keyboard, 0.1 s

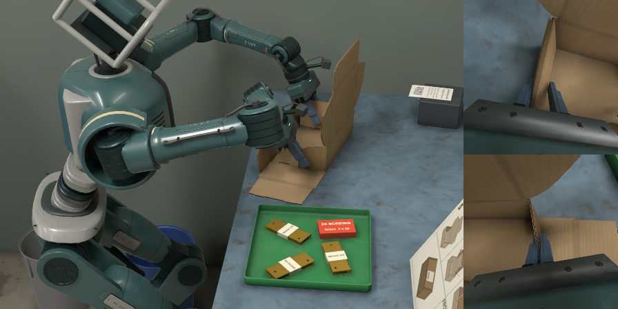R 144 1010 1677, 54 83 -11, -20 0 -98, 2. L 201 1004 1901, 41 89 -20, -41 -2 -91, 30. Base. Camera 1040, -2 51 86, 100 4 0

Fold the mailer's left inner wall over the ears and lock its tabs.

R> x2 L> x10
